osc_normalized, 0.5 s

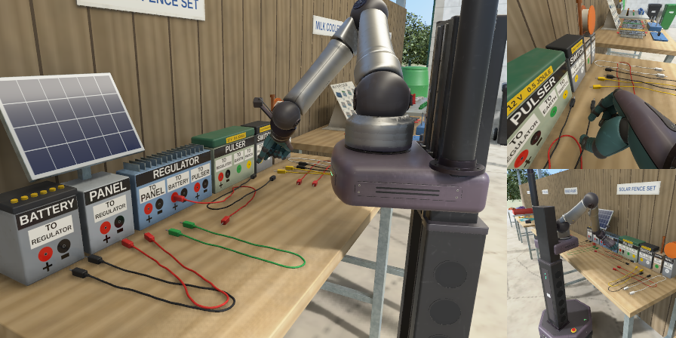R 368 -327 112, 55 -19 -81, -34 -94 -1, 15, tips 15 26 124, 15 68 125, 7 43 74, -10 41 66, -21 39 59. Base. Camera 170 885 425, 18 -94 -27, -98 -19 0

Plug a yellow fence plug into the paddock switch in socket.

[-0.016, -0.008, 0.003, 0.003, -0.004, 0.000, 0.69, 0.000, 0.000, 0.000, 0.000, 0.000, 0.000, 0.000, 0.000, 0.000, 0.000, 0.000, 0.000, 0.000, 0.000, 0.000, -0.454, -0.294, -0.004]
